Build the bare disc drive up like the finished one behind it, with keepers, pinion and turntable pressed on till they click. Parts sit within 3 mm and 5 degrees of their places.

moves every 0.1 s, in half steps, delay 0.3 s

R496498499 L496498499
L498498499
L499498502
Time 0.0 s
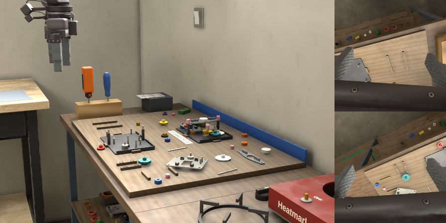C514 R424542549500600500498500600110e374458494 L394551659500600500497500600110e334459699

R499500497 L500498504499502497500
L502496507497504497500
L502496511495504496500
L503498516494504493500e481512512
L504498518492506493500e476514512
L506498519491510490500e475520514
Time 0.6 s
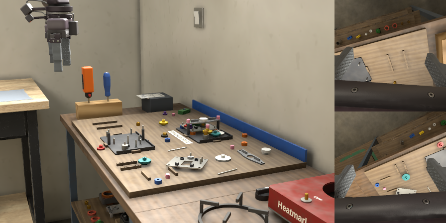C514 R424542549500600500498500600110e374458494 L394550661501600498499502600110e331461701

L507500520491512490500e473526520
L508502518489512489500e476530519
L508506514488516487500e474536518
L509508510488518487500e478544519
L511512506487520484500e480550518
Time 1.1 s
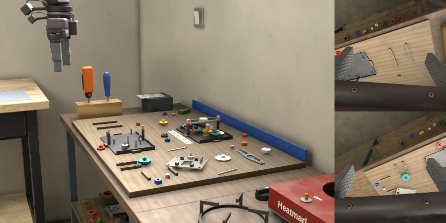C514 R424542549500600500498500600110e374458494 L397551666509599489508511599110e323468706

L513516499487524482500e485558518
L516518487486530480500e490562515
L517520477486532480500e497568514
L522520465487536478500e507568511
L525522452488540476500e519572507
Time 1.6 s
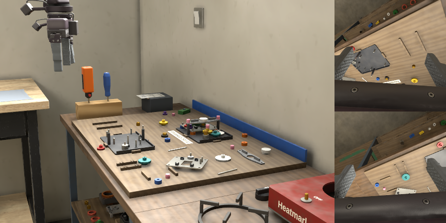C514 R424542549500600500498500600110e374458494 L401555668519594473531521593110e317484712

L528522438488544474500e527582502
L530520426492548471500e540578500
L532514416495552468500e552574492
L533508401496556464500e565566486
L529506395498558465500e572554480
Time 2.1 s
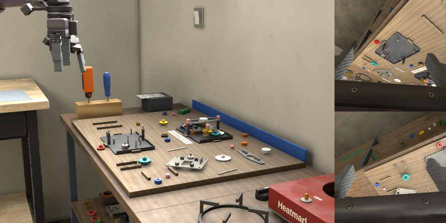C514 R424542549500600500498500600110e374458494 L409561655525584452568520571110e322503713

L528500393501560462500e580540475
L523498389506562462500e584528470
L516496389508562460500e588514465
R496498499 L511492391511564459500e588502460
L506494398514564458500e587490456
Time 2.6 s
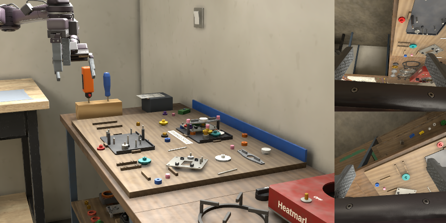C514 R424542549500600500498500600110e374458494 L418563628520576438597492522110e342516707

L501496406518564458500e582478454
L499498416520562458500e579470449
L499500429522562459500e574460447
L500502442526560459500e562450449
L502502454528556459500e557446446
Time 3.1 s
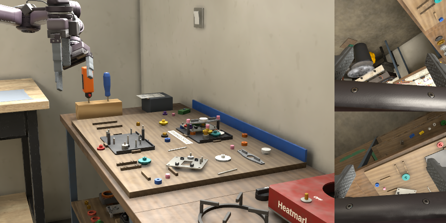C514 R424542549500600500498500600110e374458494 L421562600511578439581457460110e364512695

L503504465529554464500e549442448
L507506477530550466500e540440445
L513504488529546468500e531444452
L514502497528544470500e523448455
L518502504530540473500e519448456
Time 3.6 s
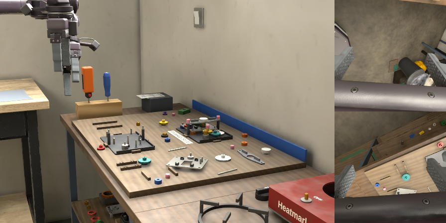C514 R424542548500600500498500600110e374459494 L422564586512588455526453416110e379496681

L518500509528534476500e514452456
L519496512526530478500e508452460
L520496514524526481500e505458465
L518494513521522484500e503468469
L515492512518516487500e502476477
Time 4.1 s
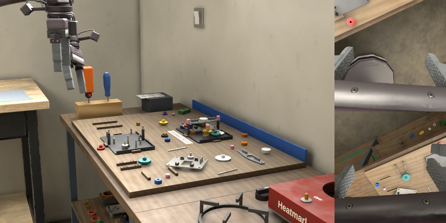C514 R424542548500600500498500600110e374458494 L427565586522594474481478404110e383481670

L513492511514512490500e501480479
L507496509509510493500e500486487
L504496506506506496500e501492492
hold
hold
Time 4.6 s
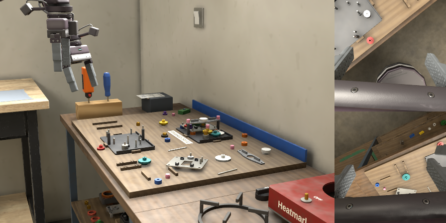C514 R424542548500600500498500600110e374458494 L432563589530594486463498407110e383474664

hold
hold
L496498500
L493498502
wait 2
L498498499
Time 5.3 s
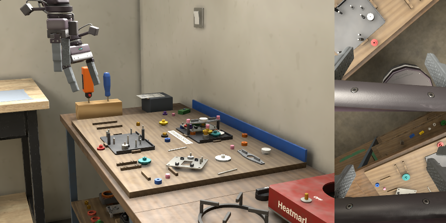C514 R424542548500600500498500600110e374458494 L432563590531594487461500408110e383474664

B503499504
B509497511
B516494520
B523491528
L504502501500500500500 B529489536
B535487543
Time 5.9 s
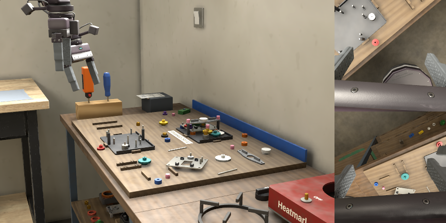C514 R427541550500600500495500600110e381458496 L434563592532594488463500407110e384474665

B539486548
B542485552
B543485555
B544485556
B544485555
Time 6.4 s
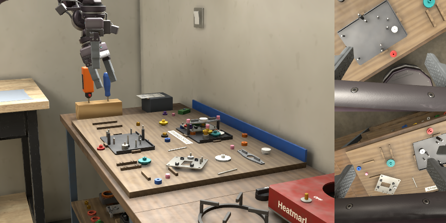C514 R450542565500600500480500598110e415458504 L450563608533594493478500402110e389474672

B543485553
B540486550
B536487545
B531489539
B525491532
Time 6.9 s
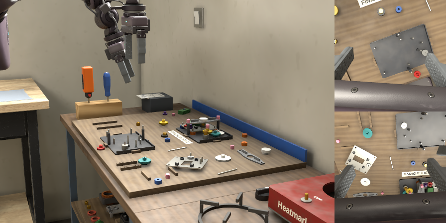C514 R475542591500600500459500591110e453458523 L467563632534594500500500400110e392474682

B519493524
B512495515
hold
hold
hold
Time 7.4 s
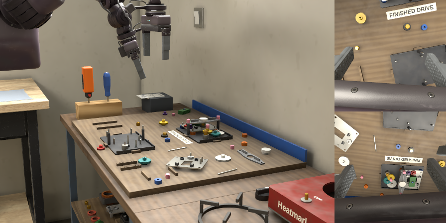C514 R487542609500600500448500585110e471458536 L474563649534594504512500401110e393473688

hold
hold
hold
hold
hold
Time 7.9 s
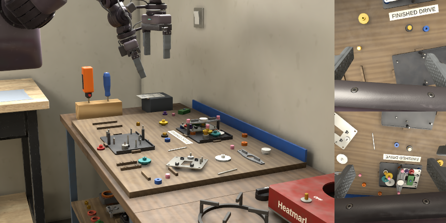C514 R487541608500600500448500585110e471458537 L473563649534594504513500401110e393474687

hold
hold
hold
R498508499e502510507 L498508499e503512499
R498524499e502526507 L498524499e503526499
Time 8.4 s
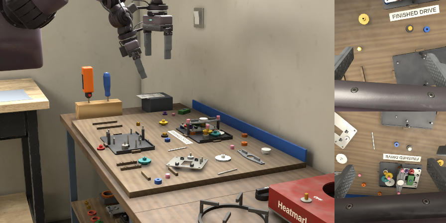C514 R487542609500600500448500585110e471458537 L473563649534594504513500401110e393474688

R498538499e502540507 L498538499e503540499
R498546499e502546507 L498546499e504548500
R498550499e503548508 L498550499e504550500
R496546499e504546506 L497546501e504546500
R496536499e502540505 L496536500e503540499
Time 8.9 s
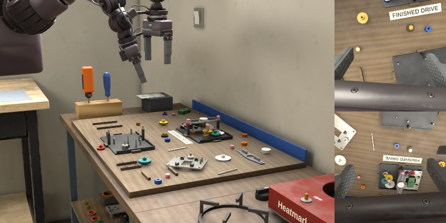C514 R487547609500600500448500585110e472463537 L474568649534594504513500401110e394479688

R498532499e500538506 L496534499e503538499
R498526499e498536506 L496528499e501536498
R498514499e495524507 L498514499e501526498
hold
hold
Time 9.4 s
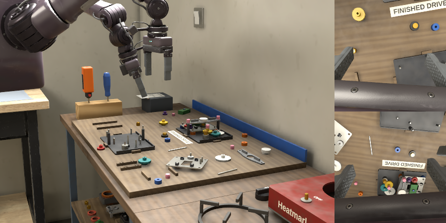C514 R487560609500600500448500585110e472477537 L473582649534594504513500401110e394492688

hold
hold
R515512499499488502500 L496510509500510500500
R537526499497470503500 L492520521499524502500
R563544498494442504500 L491530531499542502500
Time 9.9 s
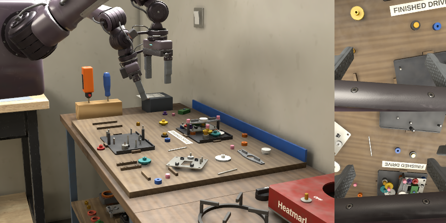C514 R488561609500600500448500585110e471478537 L474582649534594504513500401110e393493687

R585556496493418506460e503514565 L488538536501556503500
R588558495491404507460 L488538536500564504500
R584552493488400504460 L487532534500568504500
R579548494487398500460e501542577 L486530531501568503500
R577544495488398498460e509558561 L487532529503566503460
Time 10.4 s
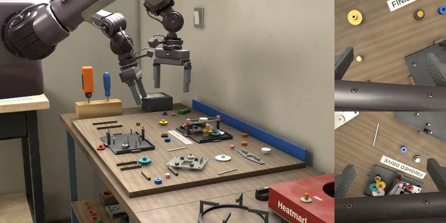C514 R504572608496600494413500549110e472481550 L472590656531595493477500403110e388497693

R575544494489398496460e513562545 L488532532503566503460
R577546495489398494471e514564531 L488532532504564501460e521520495
R579548495490398492500e518566513 L488532532504554501500e518532498
R580548498492398488500e522566498 L489528528502542501460e521528495
R585550500494400487500e523566485 L492520522502528501460e517518494
